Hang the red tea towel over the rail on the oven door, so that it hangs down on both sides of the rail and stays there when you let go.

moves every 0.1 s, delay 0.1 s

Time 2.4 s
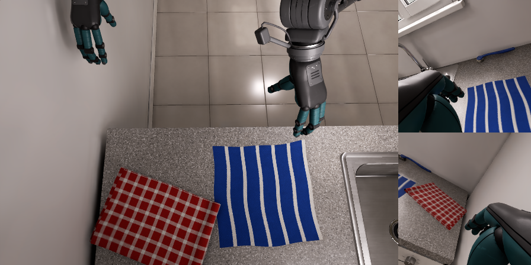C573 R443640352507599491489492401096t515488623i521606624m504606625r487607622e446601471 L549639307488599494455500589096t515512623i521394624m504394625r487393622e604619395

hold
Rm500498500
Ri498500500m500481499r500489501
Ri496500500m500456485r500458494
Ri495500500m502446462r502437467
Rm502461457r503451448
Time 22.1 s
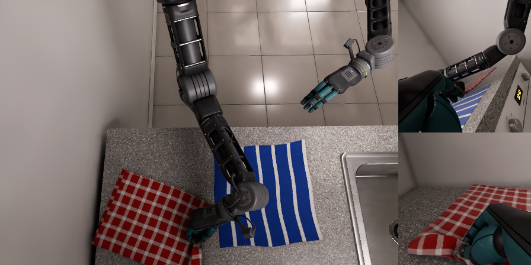C573 R502703231490579439401497513000t517555621i516569624m506544570r490541562e499679341 L590692337454582466566557548096t515512623i521394624m504394625r487393622e647671450

Ri501489498m500500497r500501497
Rm500500497r500501497
Rt500509496i501486497m500500497
Rm500500497r500501498
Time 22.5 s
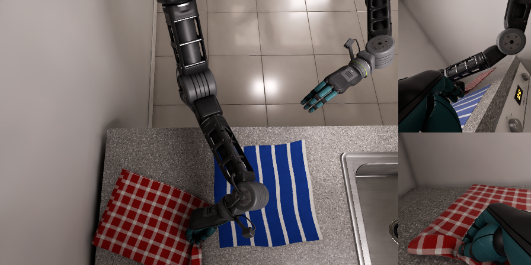C573 R503703231490579439401497513000t517555622i516569625m506545566r490542557e499679341 L590692337454582466566557548096t515512623i521394624m504394625r487393622e647671450

R499501500501499500500
R498494501501497499500t500510496i501486496m500500497r500501499
R496483502500494499500
R493468503500491498500
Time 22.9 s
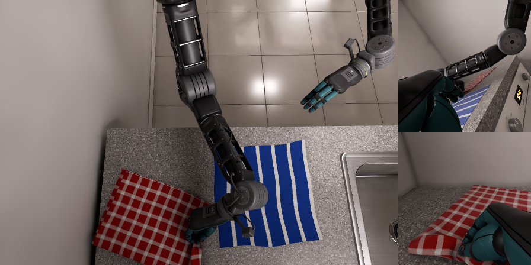C573 R502700232493579439400498509000t517555622i516569625m506546564r490543556e498681342 L590692338454582466566557548096t515512623i521394624m504394625r487393622e647671450

R491460503500488499500
R490459504499485499500
R490465505498483500500
R491470507498482501500
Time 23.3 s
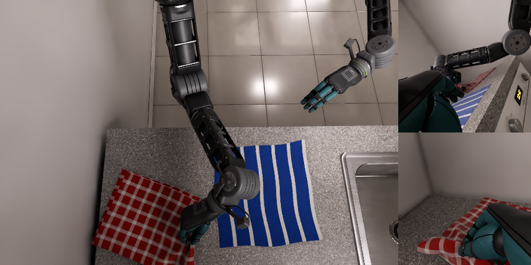C573 R499687233504579439400499493000t517555622i516569625m506546564r490543556e493683344 L590692337454582466566557548096t515512623i521394624m504394625r487393622e647671450

R491473507497482502500
R492473507497481502500e474507508
R491474507497481502500e473505507
R491473507497481502500e474503505
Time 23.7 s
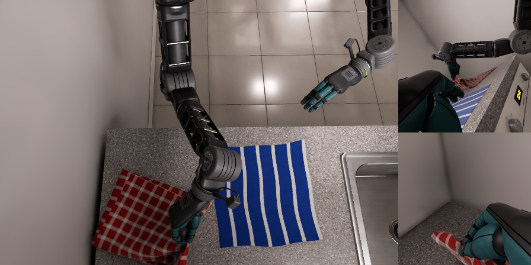C573 R496674236519577439406496465000t517554622i516569625m506546564r490543556e481687348 L590692338454582466566557548096t515512623i521394624m504394625r487393622e647671450

R491474508497482502500
R492474508497481502500
R492474507497481502500
R491473506497481502500
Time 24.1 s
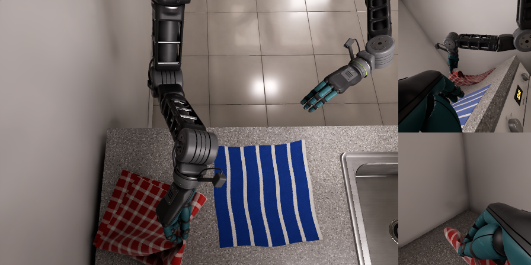C573 R493664239532575443419491442000t517554622i516569625m506546564r490543556e472687349 L590692338454582466566557548096t515512623i521394624m504394625r487393622e647671450

R491473507498482501500
R491473507498482501500
R493473507497481502500
R495473506497481503500
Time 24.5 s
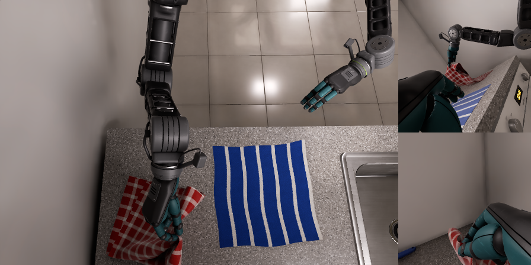C573 R490655242543575450433489426000t517554622i516569625m506546563r490543556e467686349 L590692338454582466566557548096t515512623i521394624m504394625r487393622e647671450

R499473506497482503500
R505473506496482504500e485488491
R509472507496482504500e486487490
R511472507496482505500
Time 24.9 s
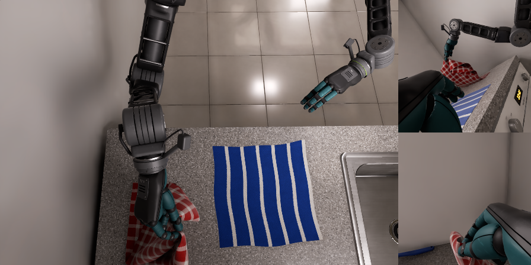C573 R492643245552575459458481411000t517554622i516569625m506546563r490543556e459680345 L590692338454582466566557548096t515512623i521394624m504394625r487393622e647671450

R512471506496482505500
R513472505496482505500
R513472506496482505500
R512473506496483505500
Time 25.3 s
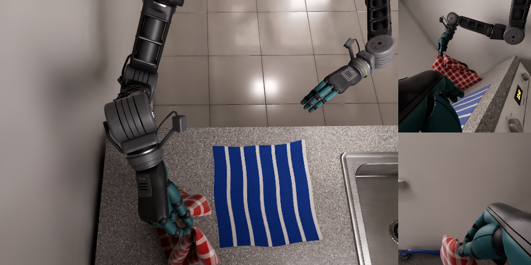C573 R497632248555577468483474405000t517554623i516568625m506546563r490543556e456674339 L590692338454582466566557548096t515512623i521394624m504394625r487393622e648671450

R511475506496485505500
R508481504497488503500
R505488502498492502500
R502495501
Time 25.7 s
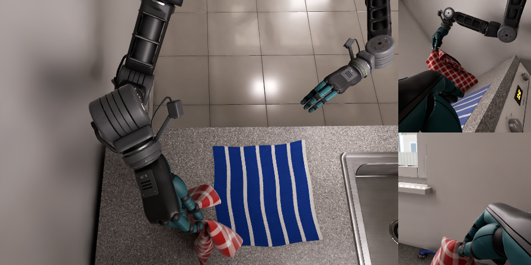C573 R500624250556579474500469405000t517554623i516568625m506546563r490543556e455669336 L590692337454582466566557548096t515512623i521394624m504394625r487393622e647671450

R501499500500499500500
R500500500
hold
hold
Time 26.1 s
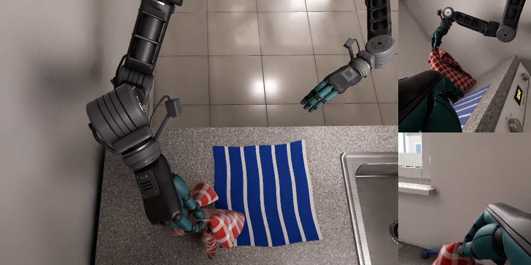C573 R500624250556579475502469405000t517554623i516568625m506546563r490543556e455667335 L590692338454582466566557548096t515512623i521394624m504394625r487393622e647671450

hold
hold
hold
hold
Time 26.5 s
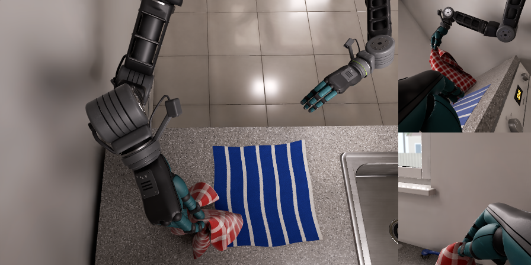C573 R500624250556579475502469405000t517554623i516568625m506546563r490543556e455667335 L590692338454582466566557548096t515512623i521394624m504394625r487393622e648671450

hold
hold
hold
hold
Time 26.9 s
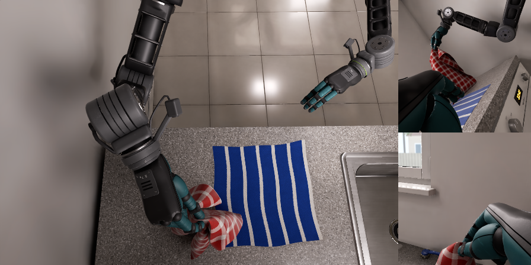C573 R500624250556579475501469405000t517554623i516568625m506546563r490543556e455668335 L590692338454582466566557548096t515512623i521394624m504394625r487393622e648671450

hold
hold
hold
hold
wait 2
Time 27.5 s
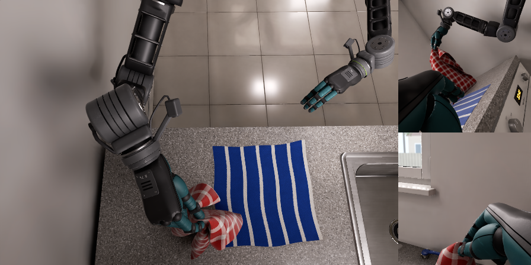C573 R500624250556579475501469405000t517554623i516568625m506546563r490543556e455668335 L590692338454582466566557548096t515512623i521394624m504394625r487393622e647671450

hold
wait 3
B497502500
B488507500
B476515500
